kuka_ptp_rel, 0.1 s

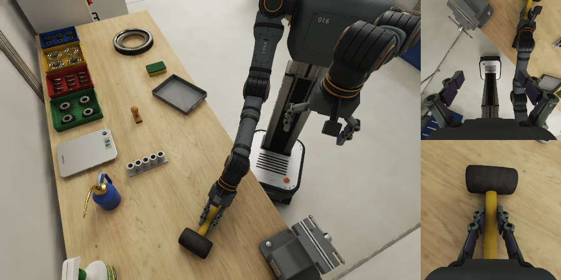R joints 42 -4 50 -20 -50 18, 770 -224 27, 67 -20 -72, -19 -98 9, 23. L joints 107 -23 10 7 -116 25, 606 -23 407, 0 0 -100, 0 -100 0, 106. Torso joints 791. Camera 1000 -137 868, -54 -18 -82, -33 94 0

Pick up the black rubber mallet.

R: PTP_REL {A1 0.10, A2 0.02, A3 2.21, A4 0.85, A5 -2.48, A6 -1.08}
R: GRIP(0.0)
L: PTP_REL {A1 1.93, A2 0.05, A3 -3.33, A4 0.67, A5 1.56, A6 -0.16}
